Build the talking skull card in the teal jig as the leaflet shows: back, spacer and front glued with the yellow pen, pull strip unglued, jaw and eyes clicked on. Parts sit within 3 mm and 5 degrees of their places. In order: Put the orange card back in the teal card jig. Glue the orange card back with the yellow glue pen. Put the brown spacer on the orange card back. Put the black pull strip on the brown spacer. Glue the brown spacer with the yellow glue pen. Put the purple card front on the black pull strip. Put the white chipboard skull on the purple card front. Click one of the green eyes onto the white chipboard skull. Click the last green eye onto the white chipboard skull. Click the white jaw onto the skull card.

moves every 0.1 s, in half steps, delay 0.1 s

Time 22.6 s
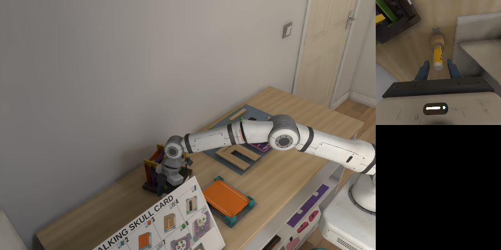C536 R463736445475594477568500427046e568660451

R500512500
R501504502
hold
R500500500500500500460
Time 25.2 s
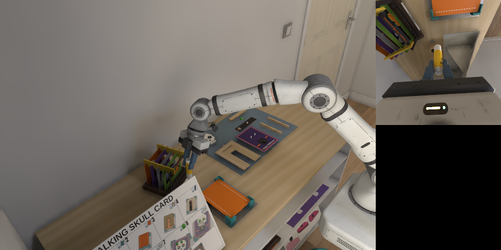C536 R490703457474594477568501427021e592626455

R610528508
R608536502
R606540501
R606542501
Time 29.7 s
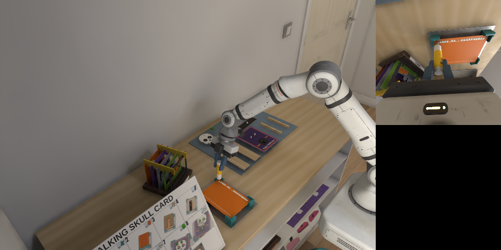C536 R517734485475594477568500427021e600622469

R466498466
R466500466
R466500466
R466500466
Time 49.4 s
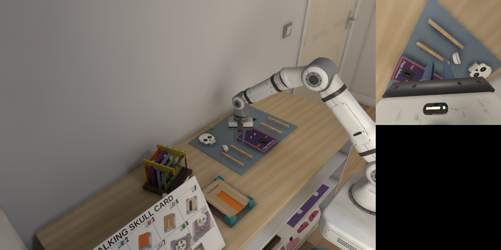C536 R548742541500600500401500512022e606630492

R529500604501538502500
R529500604501538502500
R528498606502538499500
R528500606502538499500
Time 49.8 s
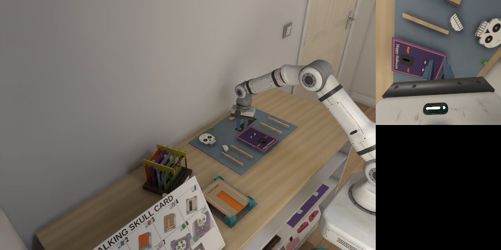C536 R554742564499600500408499539022e608637503

R528502600500536500500
R526506591501534502500
R521510577501528502500
R514516559502520499500
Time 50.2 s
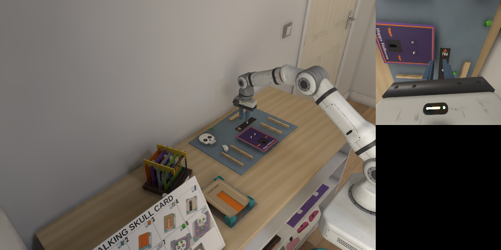C536 R560742585500600499422500562022e611649515

R509520537502514499500
R506520519
R504512507501502502500
hold
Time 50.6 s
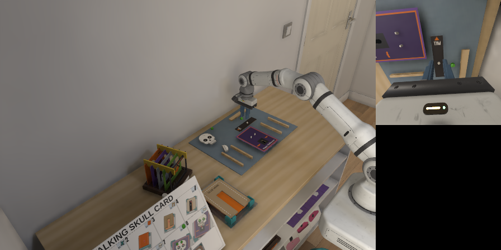C536 R562746594500600500429500570022e611658520

hold
R500498500500500500500
hold
hold
R511516509
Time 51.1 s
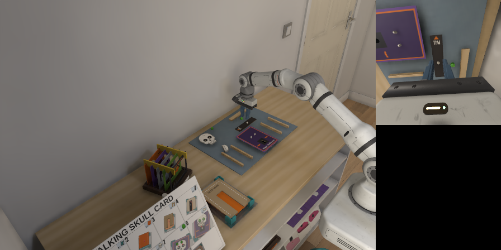C536 R563747594500600500429500571022e611658520

R523534520
R527546522499502498500
R519546516
R509540508
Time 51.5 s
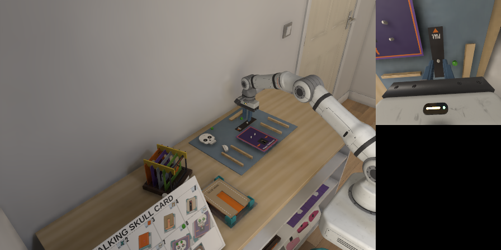C536 R567754598500600499430501571022e612662523

R505532503
R503518500
hold
R499500498
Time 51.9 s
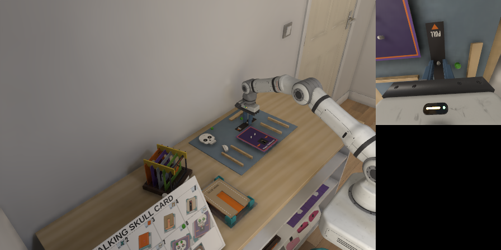C536 R568759599500600500430500571022e612666525

R499500498500500500478
hold
hold
hold
hold
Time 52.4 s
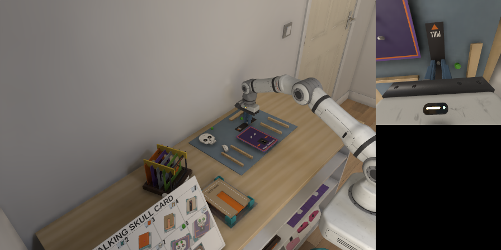C536 R567759598500600500430500571010e612666525

hold
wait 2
R500488500
R499472498
R497444487500496500500
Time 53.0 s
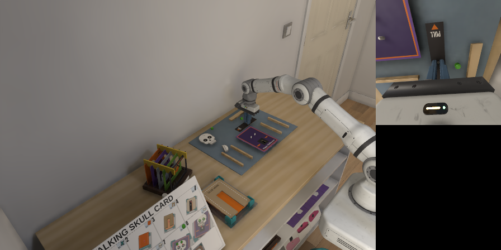C536 R567759598500600499430501571008e612666525

R494426471500490500500
R484428442500482500500
R476448415500474500500
R472470397500468500500
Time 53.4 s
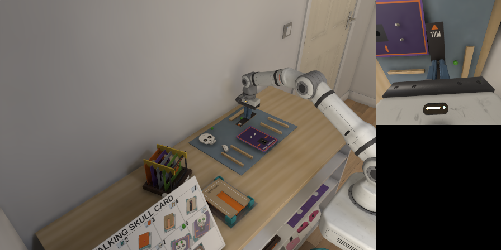C536 R566746592500600500425500566007e613654519

R472486392500466500500
R472496392499466498500
R471498393499466498500
R470500391497466500500
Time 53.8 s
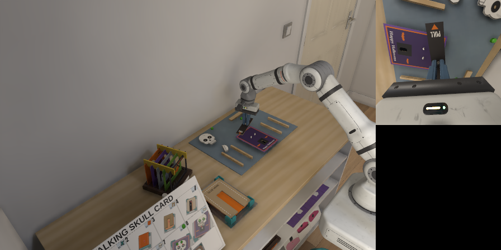C536 R560742570500600500411500546007e611638506

R471498390498466501500
R472498392498466501500
R471498393500466500500
R470500391499466498500
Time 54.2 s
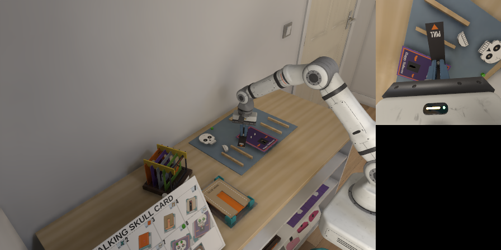C536 R554742547500600500403500523007e608629494

R470500391499466498500
R472500392498466501500
R472500392498466501500
R471498390500466500500
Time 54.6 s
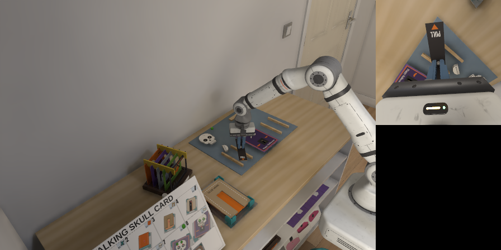C536 R547742524500600500400500498007e606624483

R470498391500466500500
R472498392497466500500
R472500392497466500500
R470500391500466500500
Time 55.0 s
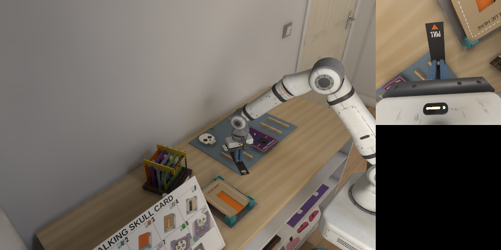C536 R542742501500600500404500473007e603621471

R470500391500466500500
R471500393498466501500
R472502394498468501500
R475512400500470500500
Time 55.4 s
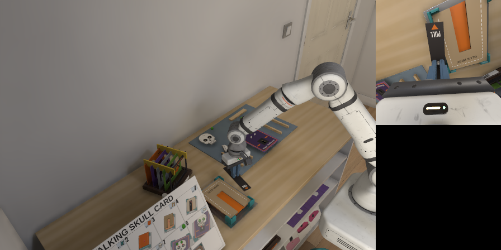C536 R535742479500600500414500450007e601619460

R475522410499472498500
R481534432497478500500
R488540455498486501500
R496538477
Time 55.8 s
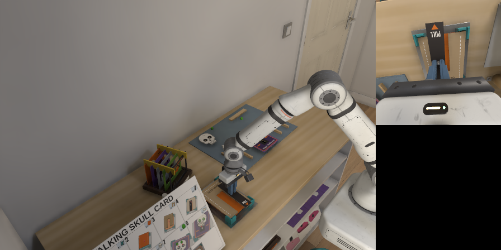C536 R530746460501600500425500434007e596622452

R498528491500498500500
R500516497
hold
hold
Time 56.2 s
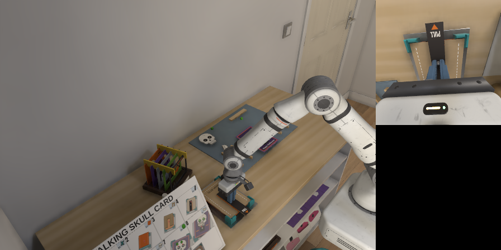C536 R530752457500600500427500431008e592625451

hold
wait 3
R498502501
R498504501
R500506500
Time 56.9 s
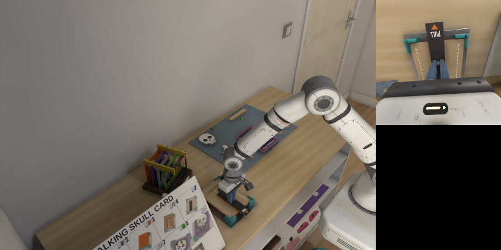C536 R530753457500600500427500431008e592625451

R500508500
R500510500
R500508500
hold
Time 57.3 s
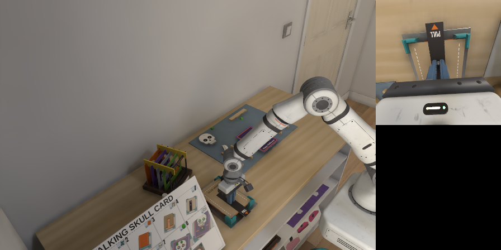C536 R529754457500600500427500432008e591626451

R502502499
hold
hold
hold
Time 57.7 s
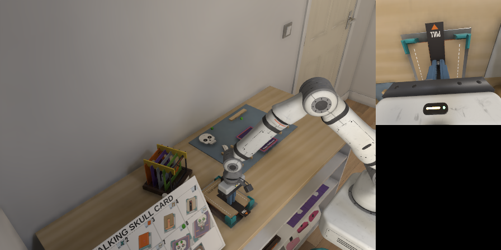C536 R529755457500600500427500432008e591626451

R500500500500500500510
R500500500500500500506
R500498500
hold
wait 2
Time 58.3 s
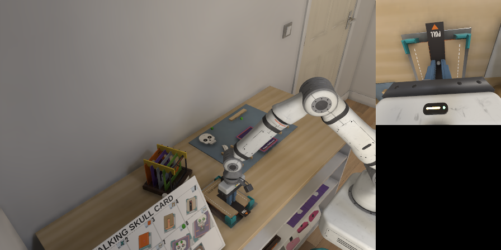C536 R529755457500600500427500432014e591626451

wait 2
R500488500
R498472501
R490446506500492503500
R476424512501484504500
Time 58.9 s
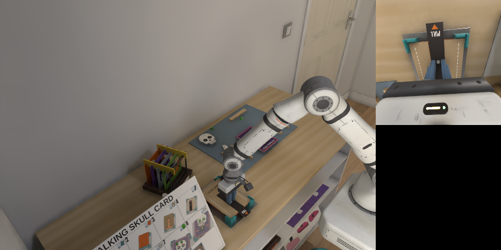C536 R529752457500600500427500432014e592625451

R460412521504474507500
R445412529505464509532
R435418532505458512500
R428422533506454513500
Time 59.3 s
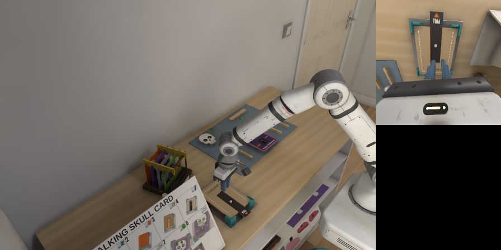C536 R522735461495600501441498419014e598620451

R427428529506452513500
R427436523506450513500
R428446515505450515500
R427454505503452516500
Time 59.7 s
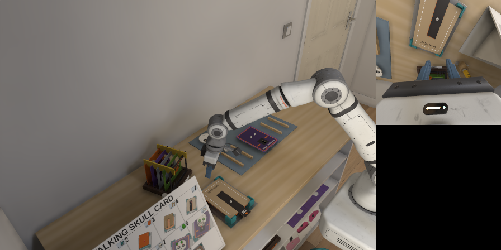C536 R506720467485599502472498404044e598621453

R428464493500452516500
R430474486500450516500
R431484478499450514500
R433492468497452515500
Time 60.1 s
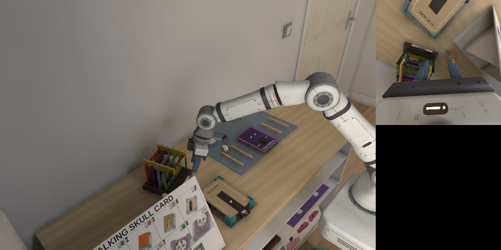C536 R491712466475597495508497400046e593625455

R433504460497452515500
R435510453496452514500
R441516450495454512500
R447520454495458512500
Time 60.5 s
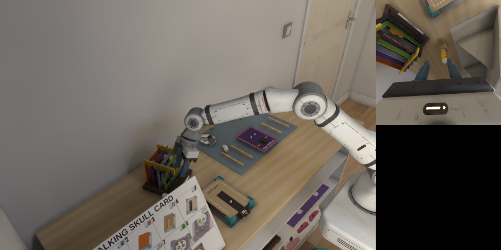C536 R477712458469594483543498410046e584634455

R456524461495464512500
R464526468496472511500
R476526478498482507500
R488522489500490503500
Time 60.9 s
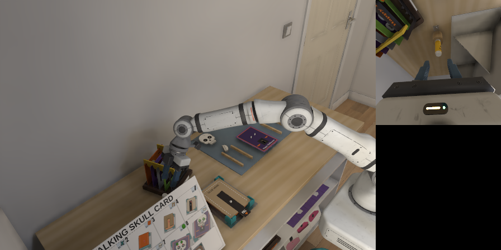C536 R467717450468590472565500424046e577644455

R496514495498496501500
hold
hold
hold
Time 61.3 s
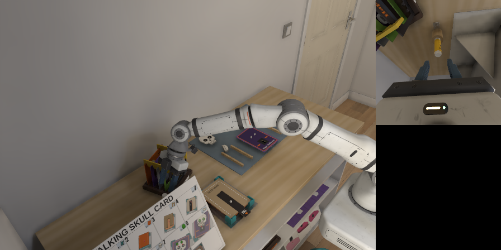C536 R466720448468590470569500428046e575648455

hold
R495510494
R487522488
R485532486
R488536489502502499500
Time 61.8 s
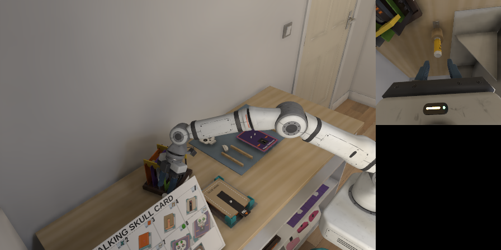C536 R464723447468590470569500427046e573650454

R495538494
R499540498
R500542500
R501540502
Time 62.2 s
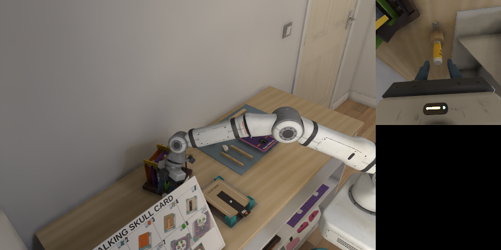C536 R463731446468590471568500427046e571654453

R500534500
R500524500
R500514500
hold
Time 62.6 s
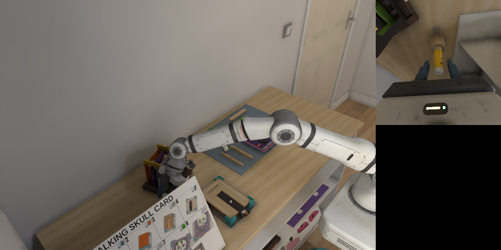C536 R463738446468590471568500427046e570657454

hold
R501498502500500500460
R501498502500500500460
R500500500500500500460
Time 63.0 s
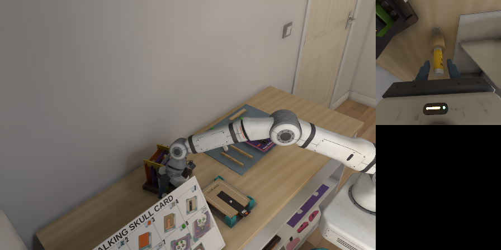C536 R463738446468590471568500427039e570657454

R502500499500500500465
hold
hold
hold
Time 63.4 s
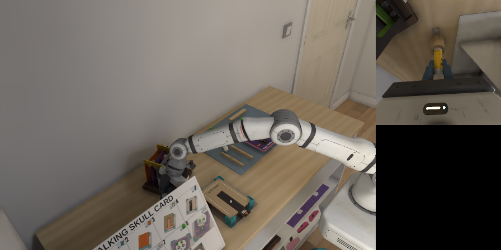C536 R463738446468590471568500427021e570657454

hold
R500476500
R500450500
R500430500
R503426500
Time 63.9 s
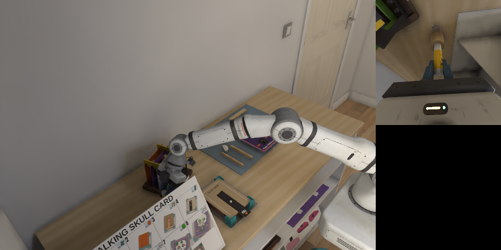C536 R463732446468590471568500427021e571655453

R512418508
R528412518
R550412531
R565422539
